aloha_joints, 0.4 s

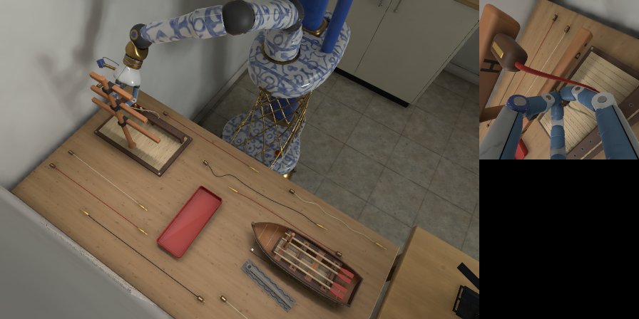R joints 1 58 -57 88 100 55 82, 648 -321 180, 66 -5 -75, -75 -5 -66, 3, tips 0 -4 143, 12 4 144, -12 4 145. Torso joints 589. Base. Camera 1043 387 1152, -42 -22 -88, -55 83 6
[0.015, 1.011, -0.999, 1.542, 1.751, 0.962, 1.431, 0.02, 0.000, -0.004, 0.143, 0.012, 0.004, 0.144, -0.012, 0.004, 0.145, 0.589, 0.000, 0.000, 0.000]

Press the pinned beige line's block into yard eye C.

[0.142, 1.025, -0.918, 1.456, 1.743, 1.090, 1.521, 0.00, 0.000, 0.002, 0.139, -0.004, -0.003, 0.135, 0.006, -0.003, 0.135, 0.589, 0.000, 0.000, 0.000]
